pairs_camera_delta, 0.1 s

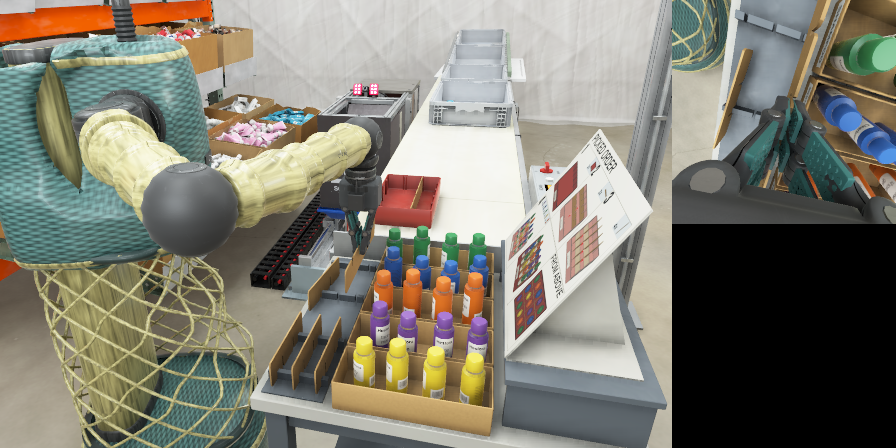R 55 40 1142, 3 91 41, 96 8 -25, 2. Base. Camera 631, -2 -91 -41

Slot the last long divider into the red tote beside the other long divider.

position x=+8 y=-31 z=+13 rotation rx=-0.2 ry=+0.0 rz=+0.3 grip=-2 | base forward=+0 left=+0 turn_left=+0.0
